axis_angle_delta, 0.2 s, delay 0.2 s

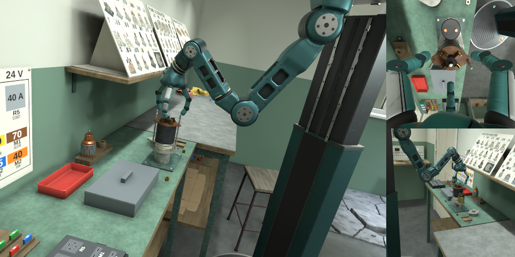R 429 -243 217, 0 0 -100, -46 89 0, 91, tips 0 -54 153, 47 27 152, -46 27 152. Base. Camera 746 628 462, -42 -85 -31, -91 38 18

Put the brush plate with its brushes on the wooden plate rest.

position: 0.0 0.1 -3.9; rotation: -0.26 0.96 0.11 0.4; gripper: 9.1; thumb: 0.0 0.0 0.0; index: 0.1 0.1 0.0; middle: -0.1 0.0 0.0
base: 0.0 0.0 0.0
